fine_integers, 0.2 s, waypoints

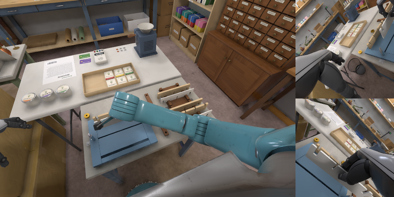R 438 -25 151, 0 -1 -100, 100 0 0, 0, tips 15 39 124, 24 52 126, 7 53 125. L 413 313 218, 1 1 -100, -94 34 0, 96, tips 15 12 123, 21 -106 124, 4 -106 125. Base. Camera 133 -27 622, 58 -22 -79, -36 -93 0
43830,-2471,15125,22155,22168,-52,0,1514,3903,12390,2373,5232,12566,683,5325,12490,41266,31305,21769,-18049,25622,13,9600,1516,1197,12310,2120,-10565,12424,411,-10618,12530,0,0,0

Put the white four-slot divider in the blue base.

43509,19,12480,22206,22218,-8,0,1718,5617,11799,2126,4266,12181,598,4646,12166,41268,31288,21790,-18048,25624,-6,9600,1516,1197,12310,2121,-10565,12425,411,-10618,12530,39,35,-3
